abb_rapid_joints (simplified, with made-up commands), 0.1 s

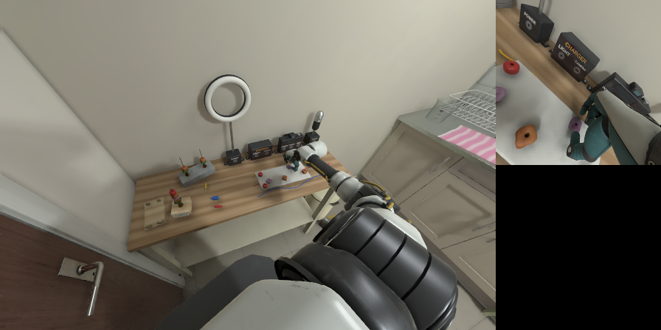R joints -1 53 76 57 -44 -4, 415 -592 20, 0 1 -100, 99 -15 0, 21, tips 17 22 107, 17 71 107, 6 44 74, -10 40 66, -22 39 59. Torso joints 455. Base. Head -36 47. Camera 55 -53 697, 55 -39 -74, -59 -81 0
MoveAbsJ [-0.7,53.0,75.6,57.0,-43.9,-4.2], v10, fine, tool0;
g_MoveTo 20.6;
Set_thumb [16.7,21.8,106.6];
Set_index [16.7,71.3,107.4];
Set_middle [6.1,43.5,74.2];
Set_ring [-9.9,40.4,65.8];
Set_little [-21.5,39.2,59.4];
Set_torso [455.2];
Set_base [0.0,0.0,0.0];
Set_head [-35.9,47.4];

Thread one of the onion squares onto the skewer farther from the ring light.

MoveAbsJ [0.5,51.4,73.5,56.7,-43.5,-5.9], v100, fine, tool0;
g_MoveTo 13.2;
Set_thumb [17.7,26.7,106.6];
Set_index [17.7,66.5,107.4];
Set_middle [6.2,43.5,74.3];
Set_ring [-9.9,40.4,65.9];
Set_little [-20.9,39.2,58.8];
